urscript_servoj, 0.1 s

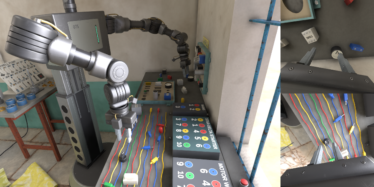R joints 96 33 -124 98 -59 1 -124, 519 -281 106, 0 0 -100, 99 14 0, 32. L joints 80 63 -109 67 -54 5 97, 518 615 71, 16 1 -99, 0 100 1, 72. Torso joints 812. Base. Camera 872 -696 555, -48 77 -43, 87 49 -8
servoj([1.6679, 0.5719, -2.1652, 1.7075, -1.0257, 0.0097, -2.1702]) # right
rq_move(180) # right
servoj([1.4022, 1.1057, -1.8970, 1.1717, -0.9408, 0.0815, 1.6906]) # left
rq_move(87) # left
set_torso([0.812])
set_base([0.000, 0.000, 0.0000])

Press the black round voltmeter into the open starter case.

servoj([1.3525, 1.0484, -1.8954, 0.9415, -0.8790, 0.1875, 1.6419]) # left
set_base([0.000, 0.000, -0.0001])
